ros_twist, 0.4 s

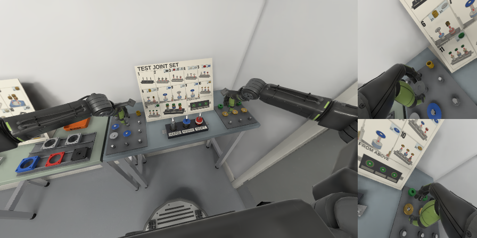R 543 -374 871, 0 -1 -100, 98 -18 0, 46, tips 15 16 124, 23 77 125, 6 78 125, -10 40 66, -21 39 60. L 563 194 860, 0 -1 -100, -100 -7 0, 34, tips 15 -21 124, 24 -70 125, 7 -71 126, -10 -41 62, -21 -40 57. Base. Head -10 48. Camera 101 -14 1333, 66 -12 -75, -17 -98 0

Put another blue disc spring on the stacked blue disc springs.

right_twist: {linear: {x: -0.001, y: 0.000, z: 0.001}, angular: {x: 0.00, y: 0.00, z: 0.00}}
right_gripper: {position: 0.047}
right_thumb: {thumb_x: 0.000, thumb_y: 0.000, thumb_z: 0.000}
right_index: {index_x: 0.000, index_y: 0.000, index_z: 0.000}
right_middle: {middle_x: 0.000, middle_y: 0.000, middle_z: 0.000}
right_ring: {ring_x: 0.000, ring_y: 0.000, ring_z: 0.000}
right_little: {little_x: 0.000, little_y: 0.000, little_z: 0.000}
left_twist: {linear: {x: -0.028, y: -0.139, z: 0.125}, angular: {x: 0.02, y: -0.01, z: -0.27}}
left_gripper: {position: 0.019}
left_thumb: {thumb_x: 0.000, thumb_y: 0.000, thumb_z: 0.000}
left_index: {index_x: 0.000, index_y: 0.000, index_z: 0.000}
left_middle: {middle_x: 0.000, middle_y: 0.000, middle_z: 0.000}
left_ring: {ring_x: 0.000, ring_y: 0.000, ring_z: 0.000}
left_little: {little_x: 0.000, little_y: 0.000, little_z: 0.000}
cmd_vel: {linear: {x: 0.000, y: 0.000}, angular: {z: 0.000}}
head: {pan: 0.00, tilt: 0.00}
